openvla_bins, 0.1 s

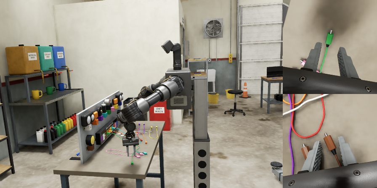R -109 344 2501, 6 89 -46, -100 6 -2, 33. L -69 421 1725, 5 98 17, -100 6 -6, 33. Base. Camera 1584, -5 -98 -17

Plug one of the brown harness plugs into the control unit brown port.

128 128 128 128 128 128 17 128 128 128 128 128 128 77 128 128 128
